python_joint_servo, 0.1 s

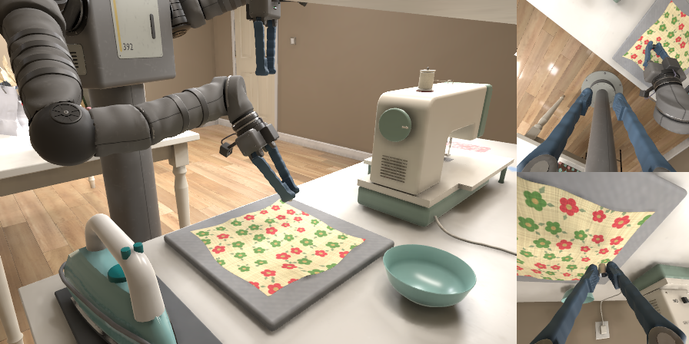R joints 45 32 -69 113 54 -104 103, 550 -108 84, 56 -1 -83, 1 100 0, 15. L joints 112 29 -99 112 -103 102 -130, 432 66 338, 0 0 -100, 0 -100 0, 38. Camera 754 -794 386, -35 87 -34, 93 37 -1
right.servo_j([0.787, 0.563, -1.209, 1.966, 0.946, -1.822, 1.796])
right.gripper.move(0.015)
left.servo_j([1.959, 0.501, -1.727, 1.963, -1.793, 1.777, -2.275])
left.gripper.move(0.038)

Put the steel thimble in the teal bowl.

right.servo_j([0.790, 0.564, -1.206, 1.961, 0.948, -1.817, 1.789])
right.gripper.move(0.000)
